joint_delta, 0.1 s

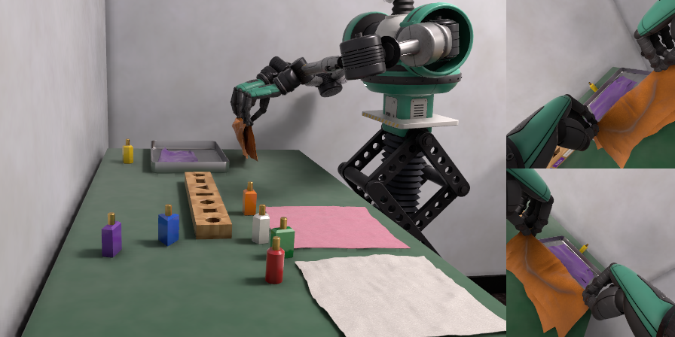R joints 11 57 -18 129 31 -60 34, 478 -216 143, 24 4 -97, 95 21 24, 0, tips 19 45 121, 22 51 126, 7 47 125, -12 47 121, -28 49 109. L joints 84 31 -98 116 24 -74 86, 485 -22 147, 26 -4 -96, -94 21 -26, 0, tips 21 -45 121, 22 -55 125, 5 -38 120, -13 -47 122, -28 -49 109. Torso joints 289. Base. Camera 767 1430 370, -20 -95 -24, -98 19 5

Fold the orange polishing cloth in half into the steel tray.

R495484486477478528493500t501525486i496475487m497490494r500501500l500500500 L485493486483467505518500t499476486i497521490m500501500r500500500l500499500
